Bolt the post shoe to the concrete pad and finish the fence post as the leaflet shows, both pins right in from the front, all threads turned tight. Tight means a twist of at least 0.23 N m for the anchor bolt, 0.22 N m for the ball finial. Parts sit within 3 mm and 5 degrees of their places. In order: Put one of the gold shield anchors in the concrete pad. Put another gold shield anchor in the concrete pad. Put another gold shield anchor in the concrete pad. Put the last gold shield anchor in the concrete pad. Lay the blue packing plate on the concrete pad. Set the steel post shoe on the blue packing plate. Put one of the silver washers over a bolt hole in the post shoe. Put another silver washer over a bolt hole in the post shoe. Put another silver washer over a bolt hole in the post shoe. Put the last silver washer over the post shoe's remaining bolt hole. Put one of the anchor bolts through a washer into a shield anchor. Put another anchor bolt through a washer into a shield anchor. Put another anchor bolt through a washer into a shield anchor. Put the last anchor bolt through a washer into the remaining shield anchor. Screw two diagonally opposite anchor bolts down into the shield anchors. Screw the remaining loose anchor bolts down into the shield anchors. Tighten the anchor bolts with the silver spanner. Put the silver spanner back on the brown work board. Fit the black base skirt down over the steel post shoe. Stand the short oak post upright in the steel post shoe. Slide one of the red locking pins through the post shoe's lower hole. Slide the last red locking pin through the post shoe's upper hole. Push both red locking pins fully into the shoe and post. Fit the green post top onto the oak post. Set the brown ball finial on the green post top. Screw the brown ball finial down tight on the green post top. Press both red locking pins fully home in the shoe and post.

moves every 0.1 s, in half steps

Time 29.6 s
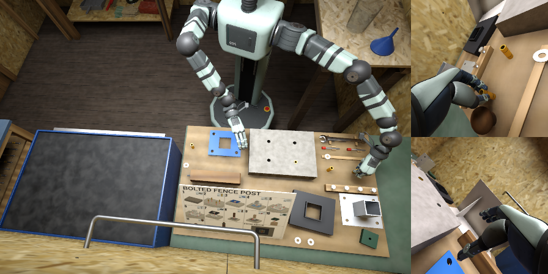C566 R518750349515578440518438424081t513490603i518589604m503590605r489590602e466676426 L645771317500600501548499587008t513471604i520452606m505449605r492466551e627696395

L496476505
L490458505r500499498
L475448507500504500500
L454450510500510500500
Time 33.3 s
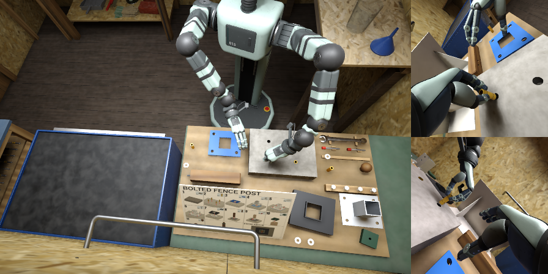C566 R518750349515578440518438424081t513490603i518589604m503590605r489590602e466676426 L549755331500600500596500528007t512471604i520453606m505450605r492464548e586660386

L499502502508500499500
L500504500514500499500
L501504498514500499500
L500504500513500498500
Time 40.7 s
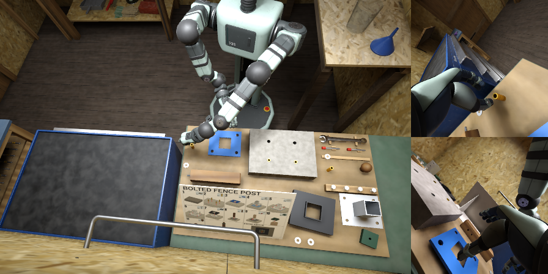C566 R509750376515578439518438424081t513490603i518589604m503590605r489590602e469664431 L457759355500600500599500489030t513483605i520440605m505439605r492466555e532682390

hold
L503516503
L505532504502500501500
L505536504
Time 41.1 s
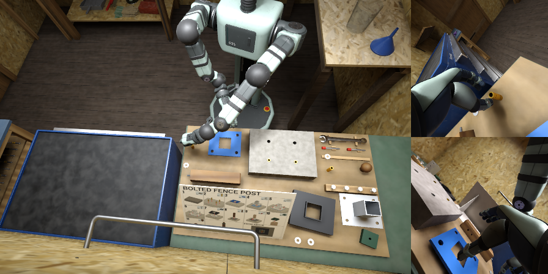C566 R509750376515578440518438424081t513490603i518589604m503590605r489590602e469664431 L458763355500600501599500489030t513483605i520440605m505439605r492466555e532684390

L503530503
L502530504
L502526504
L500514503
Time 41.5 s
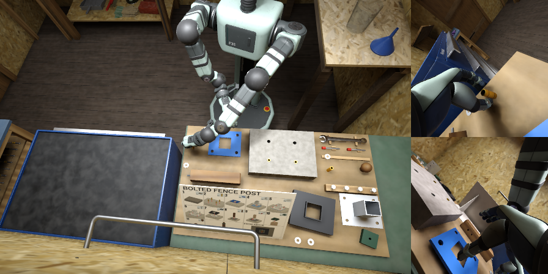C566 R509750376515578440518438424081t513490603i518589604m503590605r489590602e469664431 L458769355500600501599500489030t513483605i520440605m505439605r492466555e532689389

hold
hold
Lt500497500i500502500m500501500
Lt500494500i500505500m500504500
Lt500494500i500505500m500504500
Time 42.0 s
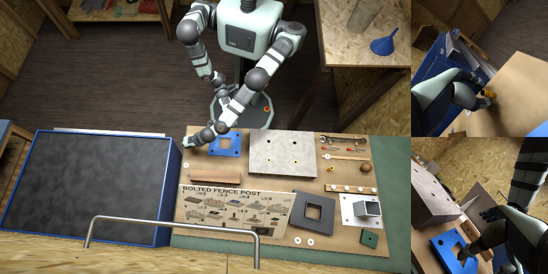C566 R509750376515578439518438424081t513490603i518589604m503590605r489590602e469664431 L458770355500600501599500489024t513479605i520443605m505442605r492466555e532690389

Lt499494500i500505500m500504500
Lt499495500i500505500m500504500
Lt500495500i500505500m500504500
Lt500495500i500505500m500504500
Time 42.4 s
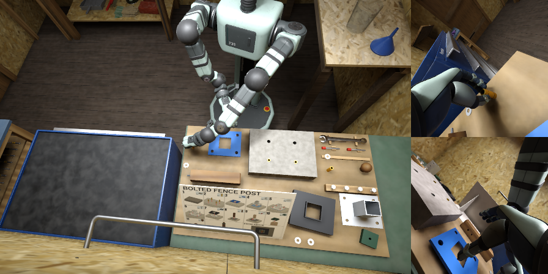C566 R509750376515578439518438424081t513490603i518589604m503590605r489590602e469664431 L458770355500600501599500489014t513473605i520448605m505446605r492466555e532690389

Lt500494500i500505500m500504500
Lt500499499i500501499m500504500
Lt500500499i500500499m500505500
Lt501493498i499504499m500501499
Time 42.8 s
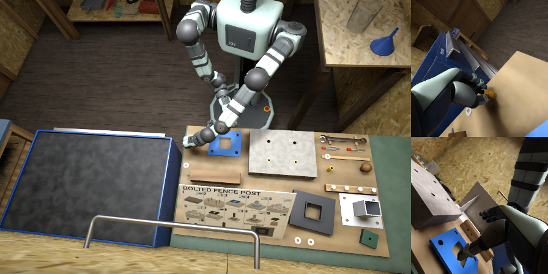C566 R509750376515578440518438424081t513490603i518589604m503590605r489590602e469664431 L458770355500600501599500489010t512473605i520450605m505450606r492466555e532690389

Lt501489497i499505499r500500498
Lt501491498
L503498503m500502499r500500497
Lt501494499
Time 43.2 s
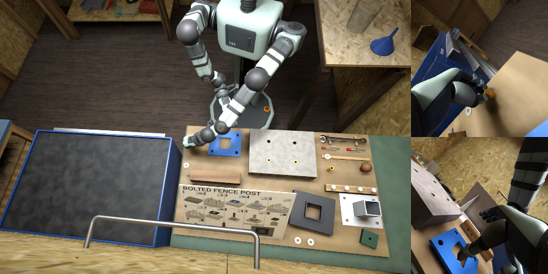C566 R509750376515578440518438424081t513490603i518589604m503590605r489590602e469664431 L458770355500600501599500489008t512470605i520450606m505448605r492466553e532689389

Lr500500498
hold
hold
Lt501493498r500499499
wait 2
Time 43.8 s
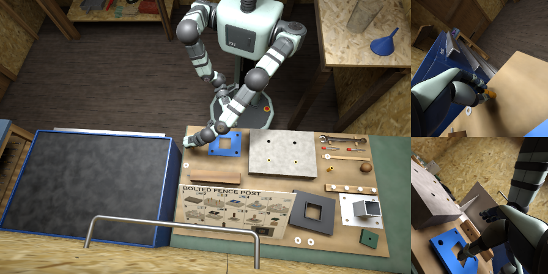C566 R509750376515578440518438424081t513490603i518589604m503590605r489590602e469664431 L458770355500600501599500489008t512470605i520450606m505449605r492465551e532689389

L502498501
hold
hold
hold
L503478503
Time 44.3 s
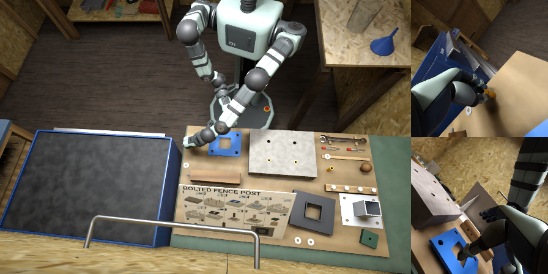C566 R509750376515578440518438424081t513490603i518589604m503590605r489590602e469664431 L458770355500600501599500489008t512470605i520450606m505449605r492465551e532690389

L503456503
L500442503
L505436504
L528432501498504499500
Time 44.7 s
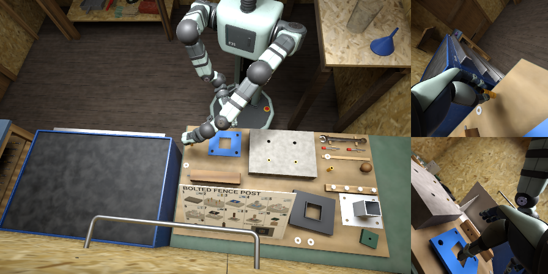C566 R509750376515578439518438424081t513490603i518589604m503590605r489590602e469664431 L459757355500600500599500489008t512470605i520450606m505449605r492465551e533681390

L555440500498508499500
L579460500500510500500e554446489
L598484500501512498500
L602494501501512498500
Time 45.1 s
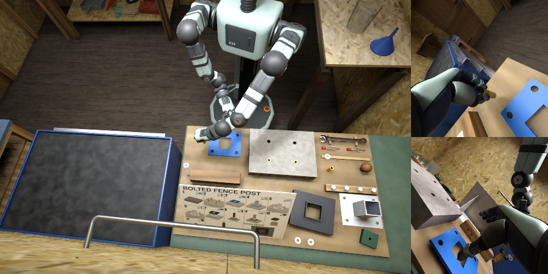C566 R509750376515578439519438424081t513490603i518589604m503590605r489590602e469664431 L475750354500600500598500482008t512470605i520450606m505449605r492465551e544668388

L602498501500512500500t502493498i499506498r500500499
R499498502 L602498501500514500500t502492498m500503499
L602498501501514498500r500499498
L599498501501512498500
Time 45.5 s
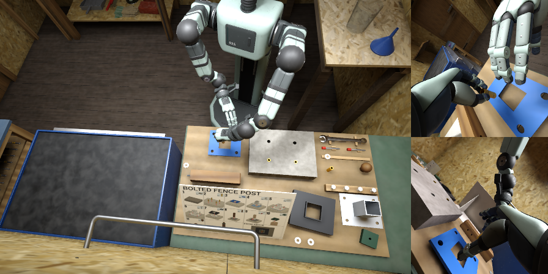C566 R509750375515578439518438424081t513490603i518589604m503590605r489590602e469664431 L500750353500600500596500471008t512470605i521450605m505449605r492465549e556661387

L601498503500512500500
L602498501500512500500
L599498501501512498500
L599498501501512498500
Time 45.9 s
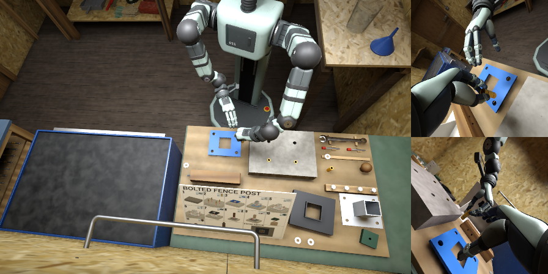C566 R509750375515578440519438424081t513490603i518589604m503590605r489590602e469664431 L523750352500600500593500463008t512470605i521450605m505449605r492464548e567658387

L601500503500514500500
L601498503500514500500
L599498501501512498500
L599498501501512498500
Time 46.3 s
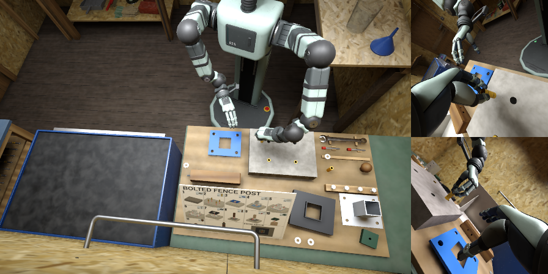C566 R509750375515578440519438424081t513490603i518589604m503590605r489590602e469664431 L545750352500600501589500454008t513470605i521450605m505449605r492464548e578657387

L599498501500512500500
L601498500498512499500
L599498501500512497500
L595498503501512498500
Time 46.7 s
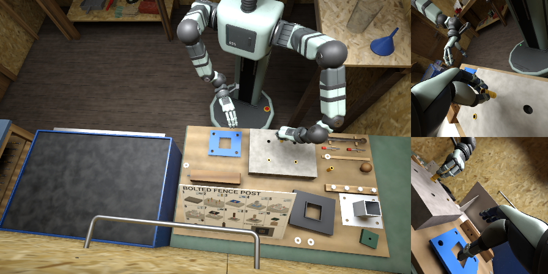C566 R509750375515578440519438424081t513490603i518589604m503590605r489590602e469664431 L567750351500600500584500446008t513470605i521450605m505449605r492464548e588659387

L591500502500512500500
L570504502500510500500
L543512503
L519520503
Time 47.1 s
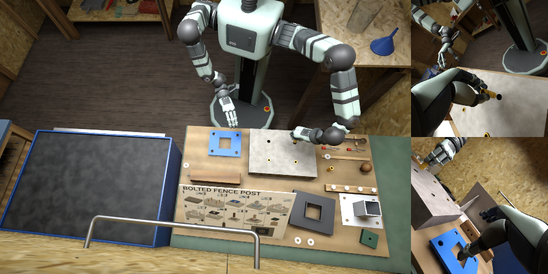C566 R509750375515578440519438424081t513490603i518589604m503590605r489590602e469664431 L581752351500600501581500441008t513470605i521450605m505449605r492464548e596663386

R497500503 L506522502
L500514503
hold
hold
hold
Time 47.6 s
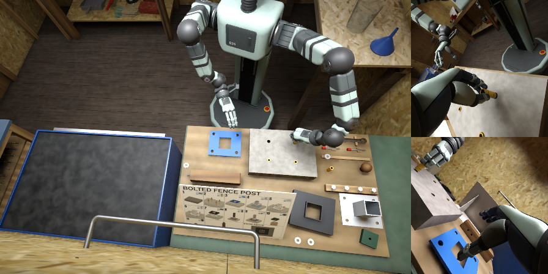C566 R509750375515578440519438424081t513490603i518589604m503590605r489590602e469664431 L582755351500600501581500441008t513470605i521450605m505449605r492464548e596665385

L497498503
L497498503500502500500
hold
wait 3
L497498503
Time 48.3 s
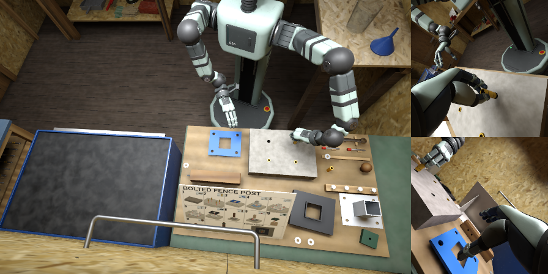C566 R509750375515578440519438424081t513490603i518589604m503590605r489590602e469664431 L581755351500600501580500440008t513470605i521450605m505449605r492464548e595665385

L496498505
hold
hold
hold
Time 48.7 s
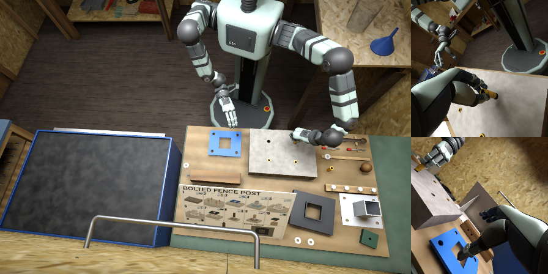C566 R509750375515578440518438424081t513490603i518589604m503590605r489590602e469664431 L581755351500600501580500440008t513470605i521450605m505449605r492464548e595665385

L497498503499500489500
L495500503499500480500
L492500503500500479500
L492500503502500483500
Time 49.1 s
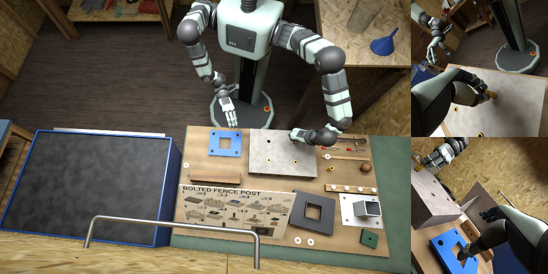C566 R509750375515578440518438424081t513490603i518589604m503590605r489590602e469664431 L580755351513599500580490441008t513470605i521450605m505449605r492464548e587662385

L495502503501500490500
L499504502
L499502502
L496500505
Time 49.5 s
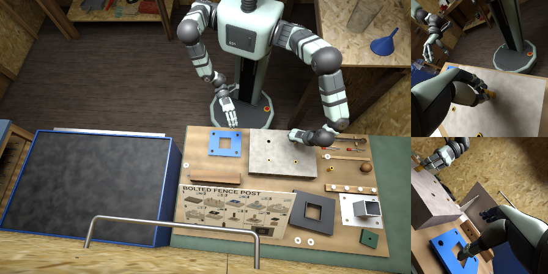C566 R509750375515578440519438424081t513490603i518589604m503590605r489590602e469664431 L580756351516599501579488441008t512470605i521450605m505449605r492464548e585662384

L493500505
L495498503
L500498503501500508500
L506498502498500517500
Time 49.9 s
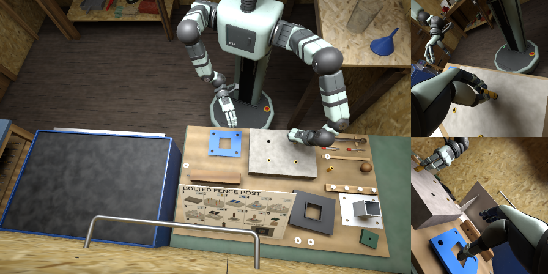C566 R509750375515578440518438424081t513490603i518589604m503590605r489590602e469664431 L579756351511599501580491441008t512470605i521451605m505449605r492464548e586663384

L511498502497500521500
L512500505499500520500
L506500505501500511500
L500500503
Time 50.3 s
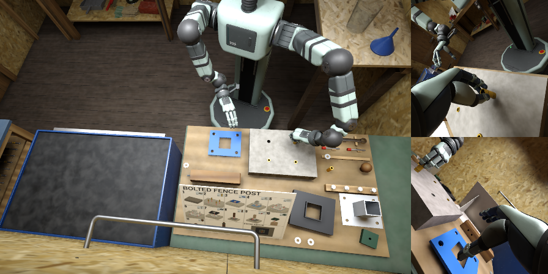C566 R509750375515578440519438424081t513490603i518589604m503590605r489590602e469664431 L581757351500600501580500441008t512470605i521451605m505449605r492464548e595666384

L497500503
L500502503
hold
hold
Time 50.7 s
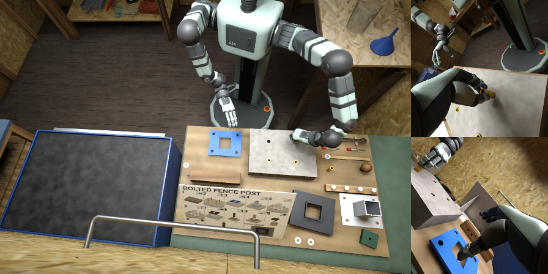C566 R509750375515578440519438424081t513490603i518589604m503590605r489590602e469664431 L581757351500600501580500441008t513470605i521451605m505449605r492464548e595666384

hold
Li498507498m500502500
hold
hold
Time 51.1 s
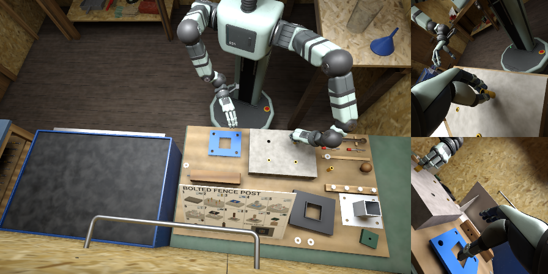C566 R509750375515578440518438424081t513490603i518589604m503590605r489590602e469664431 L581757351500600501580500441008t512470605i520451605m505448606r492464548e595666384

hold
L499506504
L499512504t501494498i499504499m500502499
L497516503r500501501
